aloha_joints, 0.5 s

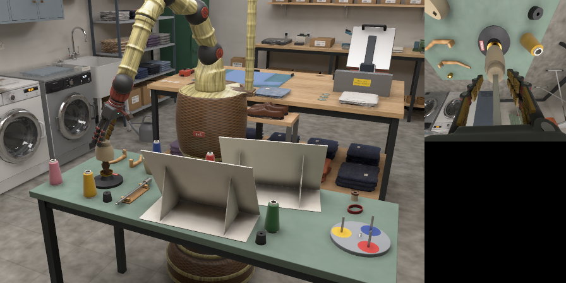R joints 19 28 30 92 -52 32 119, 561 -308 208, -1 -44 -90, 100 -4 1, 62. Torso joints 371. Base. Camera 1949 660 805, -89 -30 -35, -32 95 1
[0.339, 0.496, 0.528, 1.599, -0.907, 0.551, 2.069, 0.47, 0.371, 0.000, 0.000, 0.000]

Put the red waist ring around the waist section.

[0.303, 0.419, 0.496, 1.653, -0.830, 0.601, 2.013, 0.47, 0.371, 0.000, 0.000, 0.000]
